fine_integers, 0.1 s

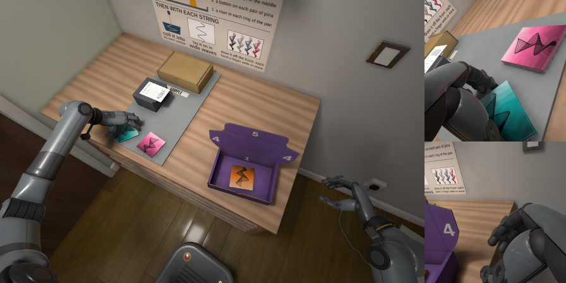R 622 -196 1008, 0 72 -70, 99 10 10, 30, tips 17 24 123, 26 70 124, 6 70 124, -15 70 121. L 465 576 882, 1 -1 -100, -85 52 -1, 96, tips 17 8 123, 28 -99 125, 6 -109 123, -17 -101 121. Base. Camera 321 5 1636, 36 27 -89, 55 -84 -3
62226,-19650,100777,-16409,-18892,-7922,2989,1691,2365,12336,2562,6997,12445,560,7013,12420,-1468,7041,12092,46523,57576,88239,15341,-27412,192,9555,1677,825,12293,2834,-9887,12488,560,-10873,12301,-1745,-10100,12112,0,0,0

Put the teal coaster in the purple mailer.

62304,-19550,100770,-16417,-18895,-7903,3008,1695,2332,12342,2554,7005,12443,560,7083,12426,-1476,7034,12096,46311,57628,87604,15240,-27257,-13,9378,1675,1484,12125,2812,-9457,12478,560,-9893,12467,-1679,-9428,12089,-12,0,-2
